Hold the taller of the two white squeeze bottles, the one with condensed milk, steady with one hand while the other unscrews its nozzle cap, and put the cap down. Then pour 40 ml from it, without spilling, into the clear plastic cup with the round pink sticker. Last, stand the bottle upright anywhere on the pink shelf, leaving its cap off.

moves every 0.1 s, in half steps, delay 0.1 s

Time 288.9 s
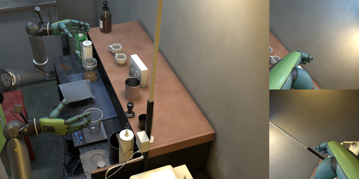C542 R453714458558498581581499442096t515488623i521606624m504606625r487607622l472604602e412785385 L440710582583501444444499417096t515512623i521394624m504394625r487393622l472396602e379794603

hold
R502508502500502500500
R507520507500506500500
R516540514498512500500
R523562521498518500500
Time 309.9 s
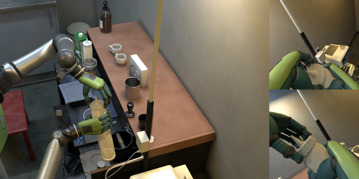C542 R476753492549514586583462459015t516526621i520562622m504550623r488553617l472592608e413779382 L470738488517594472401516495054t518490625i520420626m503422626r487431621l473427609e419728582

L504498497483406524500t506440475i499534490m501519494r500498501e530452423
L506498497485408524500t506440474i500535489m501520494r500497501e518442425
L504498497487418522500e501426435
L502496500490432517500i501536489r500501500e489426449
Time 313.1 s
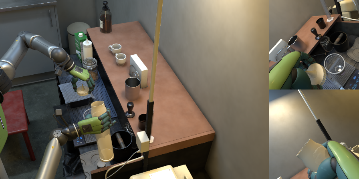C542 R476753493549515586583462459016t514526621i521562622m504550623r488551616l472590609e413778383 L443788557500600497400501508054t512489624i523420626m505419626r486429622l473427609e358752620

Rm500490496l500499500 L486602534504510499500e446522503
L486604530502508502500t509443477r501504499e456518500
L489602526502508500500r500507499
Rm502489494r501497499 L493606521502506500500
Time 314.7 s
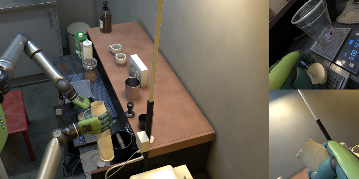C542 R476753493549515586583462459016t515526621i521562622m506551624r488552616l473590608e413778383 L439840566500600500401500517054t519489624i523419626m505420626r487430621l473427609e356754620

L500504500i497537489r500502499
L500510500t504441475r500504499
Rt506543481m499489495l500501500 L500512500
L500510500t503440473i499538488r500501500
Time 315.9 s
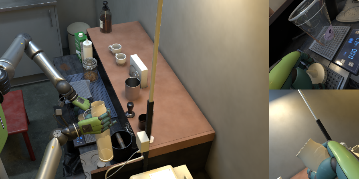C542 R476753493549515586583462459015t517526621i521562622m505550622r489551616l473594607e413778383 L439842566500600500401500517054t519489624i520419625m504421625r487430622l473427609e358754620

Rm500493497 Lt499473495i500516498m501509498
Lt501500500i500499500m501500500
Lt501501500m500499500r500499500l500499500
Lt501501500i499499500m500499500r500498500l500498500
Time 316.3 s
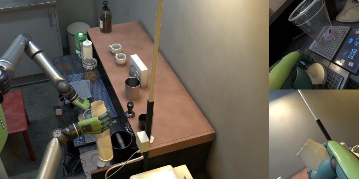C542 R476753493549515586583462459015t517526621i521562622m503550623r489551616l473594607e413778383 L439842566500600500401500517058t520492624i520417625m504419626r487429622l473426609e358754620

Lt500501500i499498500m500498500r500497500l500497500
Lt500502499i500496500m500496500r500496500l500495500
Lt498507499i501491500m500490500r500486500l500486500
Lt497509500i501487500m501483500r500482500l500484499
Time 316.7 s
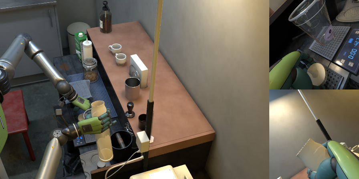C542 R476753493549515586583462459015t517526621i521562622m503550623r489551616l473594607e413778383 L439842566500600500401500517065t519495624i520413626m503415625r487423622l472419609e358754620

Lt496509501i501487500m501479499r500482500l500485497
Lt497504501i501493500m501482498l500493498
Li501500500m500493499l500496499
Lt499499500i500504500m500505501
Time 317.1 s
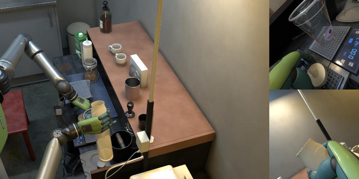C542 R476753493549515586583462459015t517526621i521562622m503550623r489551616l473594607e413778383 L439842566500600500401500517090t515503625i521401626m504394624r487405622l472404607e358754620

Li500504500m500510501
Rt503543482m501493498 Lt500499500m500509501
Lm500506500
Lm499504500
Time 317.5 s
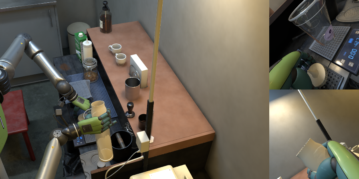C542 R476753493549515586583462459016t516526621i521562622m503550624r489551616l473594607e413778383 L439842566500600500401500517082t515502625i521405626m504404625r487405622l473405607e358754620

Rm502491495
Lm500501500
L500498500
Rm499493497 Lm500499500
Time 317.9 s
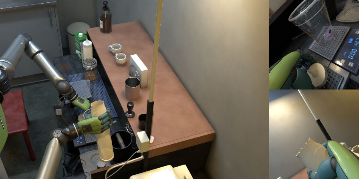C542 R476753493549515586583462459016t516526621i521562622m506550623r489551616l473595607e413778383 L439842566500600500401500517081t515502625i521405626m504406625r487405622l473405607e358754620

hold
hold
R495506507496502499500 L500486500
R490516517490504499500 L500466500
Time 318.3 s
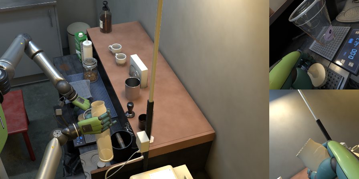C542 R475754494550517585582461459016t516526621i521562622m504550623r488551616l473595607e413779383 L439840566500600500401500517081t515502625i521405626m504405625r487405622l473405607e357754620

R482528533482508498500 L500438502500500498500
R478538543475512497500 L499416504500502498500
R473546552471514496500e524496555 L494404515499508494500
R473550554467514496500e524492561 L490402528497514490500
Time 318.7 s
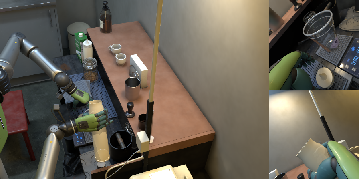C542 R472762502557528577578453460016t516526621i521562622m504550623r488551616l473595607e417779392 L439824567502600500402502519081t515502625i521405626m504405625r487405622l473405607e346754620

R473550552465512497500e523494564 L484424545492520485500
R476550548465512497500e518496562 L481452557491526479500e405506484
R480548543465510497500e516494558 L482470563491528477500e415508481
R483546541465508497500e513492555 L482480563491528477500e433516481
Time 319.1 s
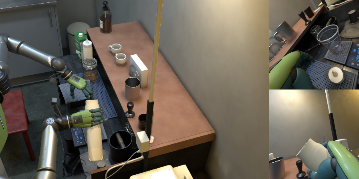C542 R466775513565546561573440468016t516526621i521562622m504550623r488551616l472595607e421778405 L435811580517598491409519538081t515502625i521405626m504405625r487405622l473405607e327755617

R487546536465508495500e511490551 L485486556493524479500
R486546532465506495500e508488547 L486490548493520481500
R490542528463504495500e508486541 L490492534494516487500
R495540523463502497500m501492497l499502499e505488536 L492496519497512490500
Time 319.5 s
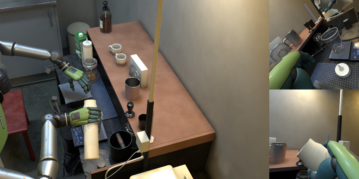C542 R464785519569557544569430482016t516526621i520562622m504550623r488551616l472595607e423776416 L433808589527595484419532549081t515502625i521405626m504405625r487405622l473405607e318762613

R496534517469502498500e499504526 L497498508
R496528513475500497500e494520519
R497522508480500499500e494522513
R501512506486500500500e495518509
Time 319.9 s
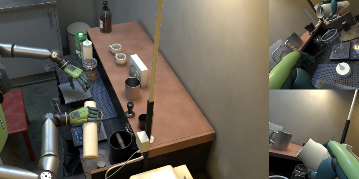C542 R463791521570563533568427494016t516526621i521562622m504550624r488551616l472594607e422779421 L432808590528594483420533550081t515502625i521405626m504405625r487405622l473405607e317764613

R500504502
R500500500
hold
hold
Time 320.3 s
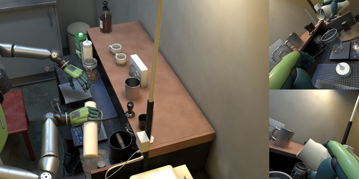C542 R463792521570563533568427495016t516526621i521562622m504550624r488551616l472594607e422780421 L432808590528594483420533550081t515502625i521405626m504405625r487405622l473405607e317764613

R505516509483496496500e495516509
R508530517467494494500e488530516
R506528515465496495500e489530520
R501514508469500496500e492520517
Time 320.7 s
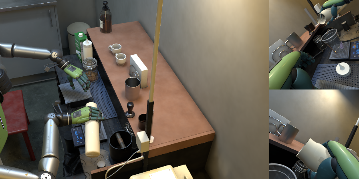C542 R465797523572566521565425512016t516526621i521562622m504550624r488551616l472595607e420785424 L432808590528594483420533550081t515502625i521405626m504405625r487405622l473405607e317764613

R499504504475500497500e494512513
R498498502484500498500t507550473i499474490m502481491r500503503l501495502e497506506
hold
hold
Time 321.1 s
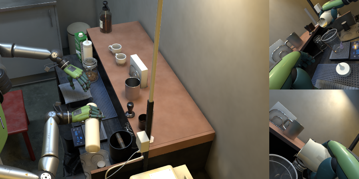C542 R464797524573567515565426519013t516525621i522559621m504548623r489554619l472591609e419787426 L432808589528594483420533550081t515502625i521405626m504405625r487405622l473405607e317764613

Rr500499500l500496501
hold
hold
Rt507551473m502483491r500498500l500497501
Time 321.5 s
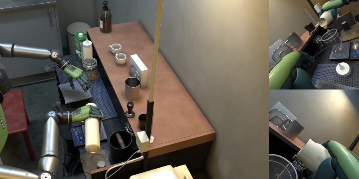C542 R464797524573567515565426519014t516525621i522559621m504548623r488553619l472587609e419787426 L432808589528594483420533550081t515502625i521405626m504405625r487405622l473405607e317764613

hold
hold
R500498500498500500500
R500498500496500501500r500498500
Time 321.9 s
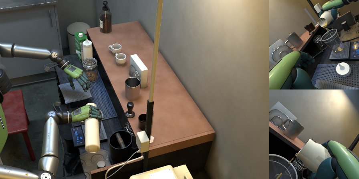C542 R464797523573567514565426520014t517524621i522558621m504547623r488552619l472586610e419787426 L432808589528594483420533550081t515502625i521405626m504405625r487405622l473405607e317764613

hold
hold
Rr500497499l501500500
hold
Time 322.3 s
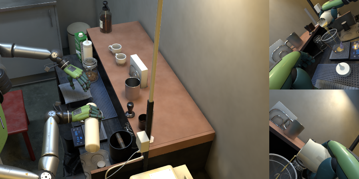C542 R464797523572568514565426520014t517524621i522558621m504547623r488551619l472586610e419786426 L432808589528594483420533550081t515502625i521405626m504405625r487405622l473405607e317764613

hold
R500498500498500498500t506553472l500501500
hold
R500498500498500500500
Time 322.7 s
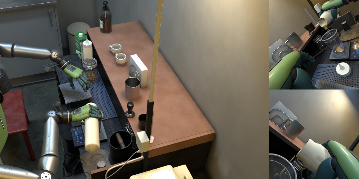C542 R465796523573567513564426521014t517524621i522558621m504547623r488550619l472588610e419786426 L432808590528594483420533550081t515502625i521405626m504405625r487405622l473405607e317764613

hold
hold
hold
hold
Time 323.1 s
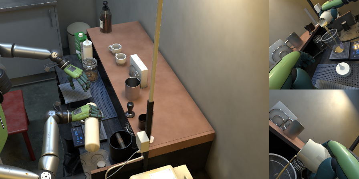C542 R465796523573567513564426521014t517524621i522558621m504547623r488550619l472588610e419786426 L432808590528594483420533550081t515502625i521405626m504405625r487405622l473405607e317764613

R500500500498500500500
R500498502496500501500
hold
hold
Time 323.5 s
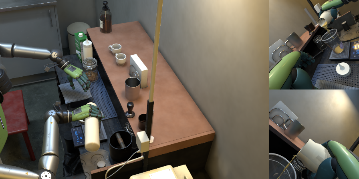C542 R465796524573568512564427522014t517524621i522558621m504547623r488550619l472588610e419785426 L432808590528594483420533550081t515502625i521405626m504405625r487405622l473405607e317764613

hold
hold
hold
hold
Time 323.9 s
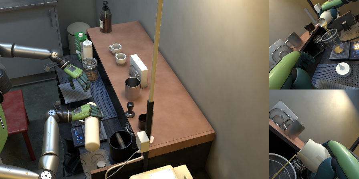C542 R465796524573568512564427522014t517524621i522558621m504547623r488550619l472588610e419785426 L432808590528594483420533550081t515502625i521405626m504405625r487405622l473405607e317764613

hold
hold
hold
hold
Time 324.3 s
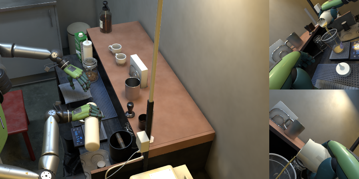C542 R465796524573568512564427522014t517524621i522558621m504547623r488550619l472588610e419785426 L432808589528594483420533550081t515502625i521405626m504405625r487405622l473405607e317764613

hold
hold
hold
R500500498502500500500
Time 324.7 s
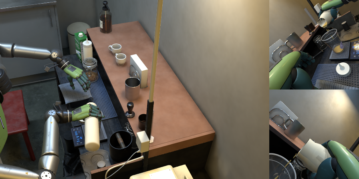C542 R465796524573568512564427522014t517524621i522558621m504547623r488550619l472588610e419785426 L432808589528594483420533550081t515502625i521405626m504405625r487405622l473405607e317764613

R499502496516500502500
R499504496531500504500
R499496496537500505500
R501488496537500505500e488524483
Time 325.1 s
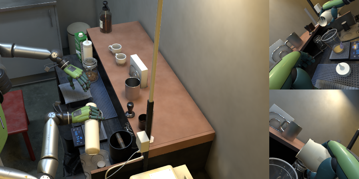C542 R464796523571565527567426505014t517524621i522558621m504547623r488550619l472588610e417791424 L432808590528594483420533550081t515502625i521405626m504405625r487405622l473405607e317764613

R501484496537500505500e490520485
R499484496535500503500e488520489
R500490498522500501500
hold
